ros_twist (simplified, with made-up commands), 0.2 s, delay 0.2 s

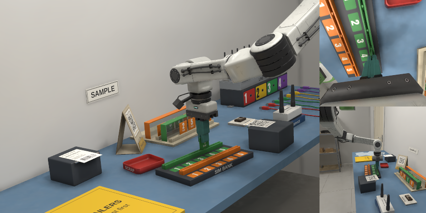R 627 300 69, -1 0 -100, 100 4 -1, 2. Base. Camera -553 1436 607, 75 -61 -25, -65 -76 -8

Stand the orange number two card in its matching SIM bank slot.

twist: {linear: {x: 0.000, y: 0.001, z: 0.008}, angular: {x: 0.00, y: 0.00, z: 0.00}}
gripper: {position: 0.014}
cmd_vel: {linear: {x: 0.000, y: 0.000}, angular: {z: 0.00}}
